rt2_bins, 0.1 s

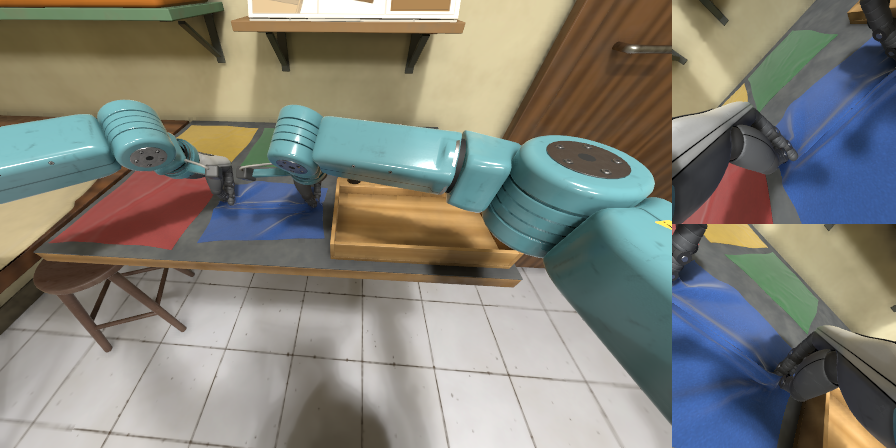R 642 90 14, -1 0 -100, 100 0 -1, 0, tips 8 49 120, 20 48 124, 4 64 124. L 641 275 15, -1 0 -100, -100 -1 1, 0, tips 11 -53 119, 20 -44 123, 4 -59 123. Base. Head 4 46. Camera 259 6 352, 69 5 -72, 7 -100 0

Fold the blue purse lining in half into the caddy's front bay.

0 128 128 130 128 128 128 255 128 128 128 128 128 128 128 128 128 128 128 130 128 128 128 255 128 127 128 128 128 128 128 128 128 128 128 128 128 128
